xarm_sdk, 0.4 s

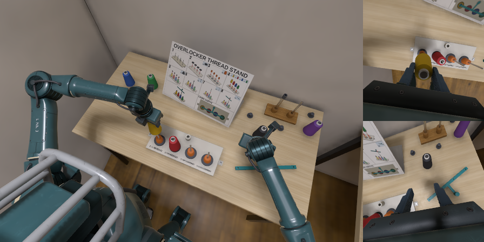R 528 -301 212, 46 0 -89, 0 -100 0, 53. L 421 95 235, 10 0 -99, 0 -100 0, 42. Base. Camera 181 -207 963, 37 24 -90, 46 -88 -5
right.set_servo_cartesian([527.8, -301.1, 212.2, 179.9, -27.7, -0.2])
right.set_gripper_position(407)
left.set_servo_cartesian([420.7, 94.8, 235.2, -179.9, -5.9, 0.2])
left.set_gripper_position(327)
base.move(0.0, 0.0, 0.0)

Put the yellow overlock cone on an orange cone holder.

right.set_servo_cartesian([527.6, -301.2, 212.2, 179.9, -27.7, -0.2])
left.set_servo_cartesian([420.7, 97.1, 219.6, -179.9, -5.9, 0.2])
left.set_gripper_position(250)
base.move(0.3, 0.0, 0.0)
